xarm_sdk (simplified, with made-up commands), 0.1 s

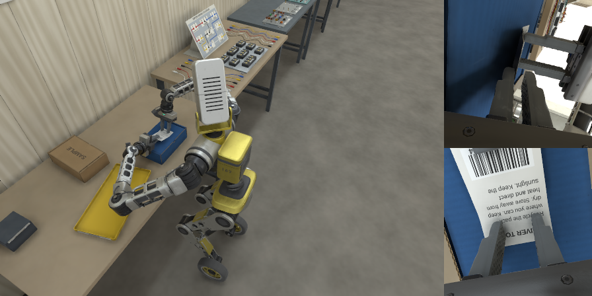R 401 -138 93, 3 27 -96, 100 -6 1, 30. L 400 -51 104, -6 -95 -31, -2 -31 95, 10. Base. Camera -345 850 1199, 26 -65 -72, -91 -40 3
right.set_servo_cartesian([401.2, -137.9, 92.5, 179.4, -15.4, 86.8])
right.set_gripper_position(233)
left.set_servo_cartesian([399.8, -50.5, 104.3, 107.9, -0.2, -3.6])
left.set_gripper_position(79)
base.move(0.0, 0.0, 0.0)

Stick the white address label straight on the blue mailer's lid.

right.set_servo_cartesian([401.4, -139.0, 85.8, 179.9, -15.2, 86.6])
right.set_gripper_position(236)
left.set_servo_cartesian([400.8, -49.4, 105.3, 107.9, -0.1, -3.7])
base.move(0.1, 0.0, 0.0)
